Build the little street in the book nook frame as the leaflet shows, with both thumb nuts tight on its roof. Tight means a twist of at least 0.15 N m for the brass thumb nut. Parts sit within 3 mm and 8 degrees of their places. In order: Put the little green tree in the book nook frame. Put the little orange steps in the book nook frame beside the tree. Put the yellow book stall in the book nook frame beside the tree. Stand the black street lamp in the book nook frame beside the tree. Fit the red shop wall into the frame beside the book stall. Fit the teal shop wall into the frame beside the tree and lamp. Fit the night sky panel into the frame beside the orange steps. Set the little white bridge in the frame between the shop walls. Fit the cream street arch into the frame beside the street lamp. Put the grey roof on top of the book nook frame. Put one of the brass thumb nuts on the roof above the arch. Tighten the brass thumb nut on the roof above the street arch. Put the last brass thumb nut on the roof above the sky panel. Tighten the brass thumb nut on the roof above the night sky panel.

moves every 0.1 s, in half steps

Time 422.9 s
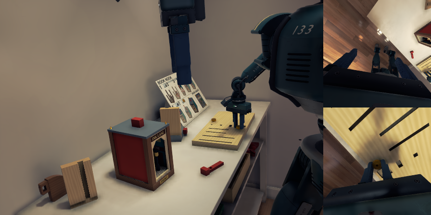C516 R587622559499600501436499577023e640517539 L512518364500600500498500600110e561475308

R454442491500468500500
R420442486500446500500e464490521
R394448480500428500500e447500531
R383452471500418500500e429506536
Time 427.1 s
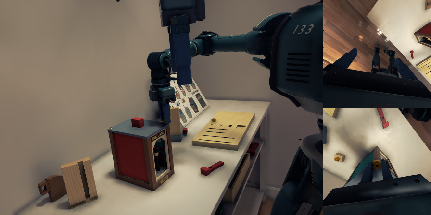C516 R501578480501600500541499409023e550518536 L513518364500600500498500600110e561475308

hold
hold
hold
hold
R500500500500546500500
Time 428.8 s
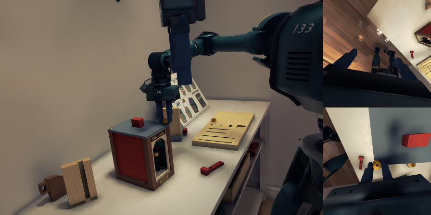C516 R501578480500600499417500555023e551518536 L513518364500600500498500600110e561475308

R498500502502618498500
R498500502500618498500
R498500500500618500500e498498500
R498500500500618498500
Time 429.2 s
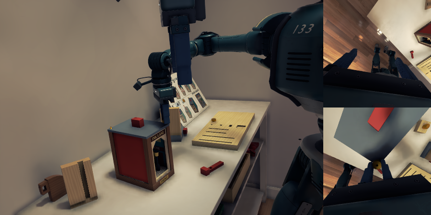C516 R501578480500600499487501599023e551518536 L513518364500600500498500600110e561475308

R498500502500618498500
R498500502500618500500
R498500502502618500500e498496502
R498500502500618498500
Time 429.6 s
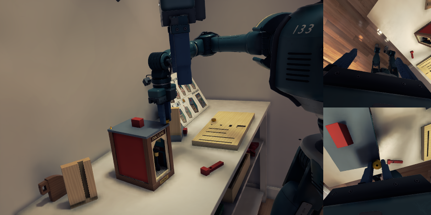C516 R501578480500600499567501575023e551518536 L513518364500600500498500600110e561475308

R498500502500618498500
R498500502502618498500
R498500502502618498500e496498498
R498500502502618498500
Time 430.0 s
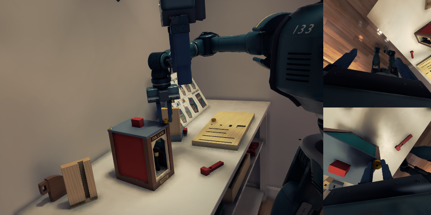C516 R501578480500600499600500498023e551518536 L513518364500600500498500600110e561475308

R498500502502610498500
R498500500500570498500
R500500500500528500500
hold
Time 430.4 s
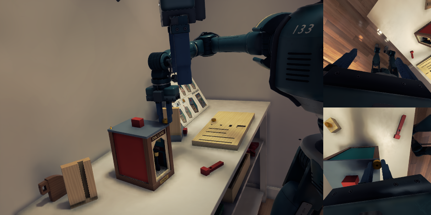C516 R501578480500600500591500458023e551518536 L513518364500600500498500600110e561475308

hold
R498500500500450500510
R498500500500400500500e496494500
R500500500500378500500
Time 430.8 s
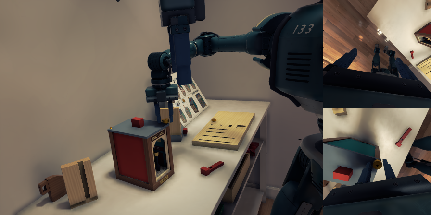C516 R500578480500600500600500502033e550518536 L513518364500600500498500600110e561475308

R500500500500378500500
R502500500500376500500
R500500500500376500500
R500500500498378500500e500494502
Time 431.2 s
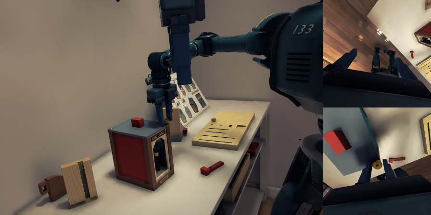C516 R500578480500600500561500579033e550518536 L513518364500600500498500600110e561475308

R500500500498378500500
R500500500500378502500
R500500500500376502500
R500500500500376500500
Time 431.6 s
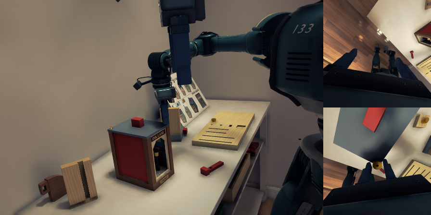C516 R500578480500600499476500597033e551518536 L513518364500600500498500600110e561475308

R500500500500376500500
R500500500498378500500e500496502
R500500500498378500500
R500500500500378500500
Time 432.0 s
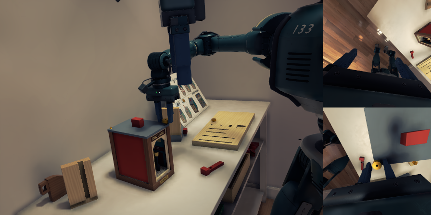C516 R500578480500600499409501542033e551518536 L513518364500600500498500600110e561475308

R500500500500376502500
R500500500498376500500e498498500
R500500500498376500500
R500500500500378500500
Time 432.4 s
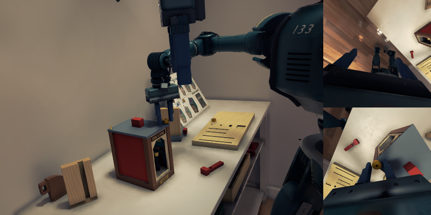C516 R500578480501600499411500455033e550518536 L513518364500600500498500600110e561475308

R500500500500378502500e500498502
R500500500500378500500
R500500500500376500500
R500500500498376500500
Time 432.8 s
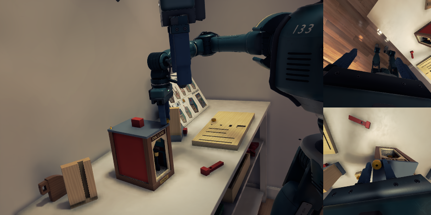C516 R500578480501600500480500402033e550518536 L513518364500600500498500600110e561475308

R500500500498378500500e500496502
R500500502500378500500
R500500500500384502500
R500500500500426500500
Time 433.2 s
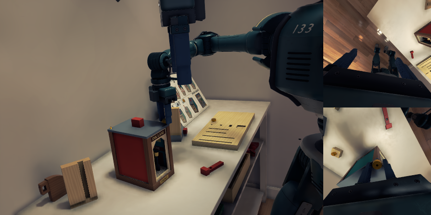C516 R500578480501600500553499415033e550518536 L513518364500600500498500600110e561475308

R500500500500472500500
hold
hold
R500500500500552500467
